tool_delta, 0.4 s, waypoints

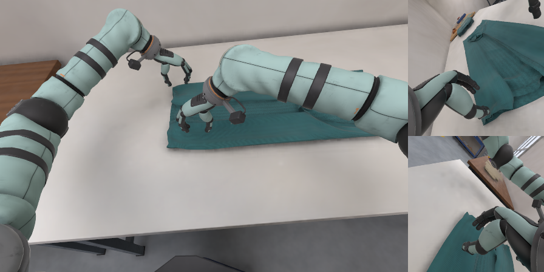R -47 399 306, 0 100 0, -99 0 12, 39, tips 12 13 105, 18 65 105, 4 65 105. L -113 404 503, 0 100 -1, -97 -1 -23, 40, tips 12 -13 105, 18 -65 105, 3 -66 105. Base. Head 18 42. Camera 1267, -6 82 58, 100 7 0

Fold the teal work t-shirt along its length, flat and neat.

R498510500500500500502t500500500i500501500m500501500 L500501500500499500502t500500500i500499500m500499500 B500500500
